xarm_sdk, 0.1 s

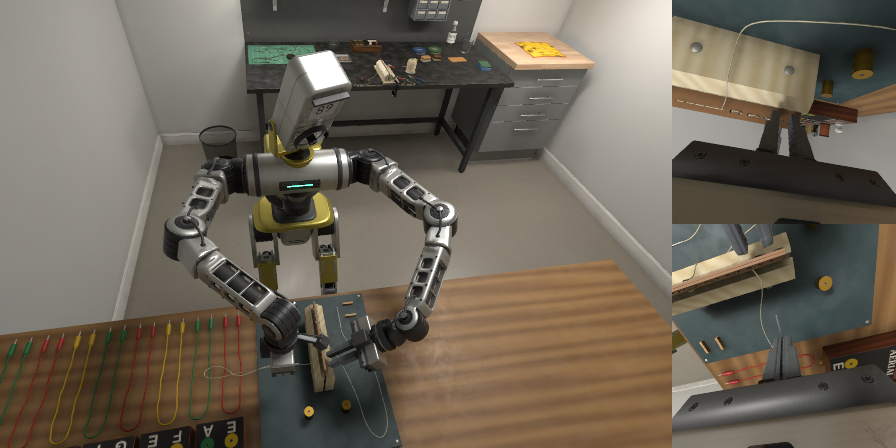R 556 -100 963, 0 -1 -100, 100 -5 0, 1. L 559 18 957, -2 -82 -58, 100 -2 0, 14. Base. Camera 915 -106 1808, -67 19 -72, 20 98 7
right.set_servo_cartesian([555.6, -100.3, 963.3, -179.9, 0.7, 86.9])
right.set_gripper_position(6)
left.set_servo_cartesian([559.1, 17.9, 956.6, -179.9, 54.8, 89.0])
left.set_gripper_position(107)
base.move(0.0, 0.0, 0.0)

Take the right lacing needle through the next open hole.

right.set_servo_cartesian([557.4, -68.4, 961.3, -180.3, 0.4, 89.4])
right.set_gripper_position(0)
left.set_servo_cartesian([558.4, 16.9, 956.1, -180.1, 54.9, 88.8])
base.move(-0.1, 0.0, 0.0)
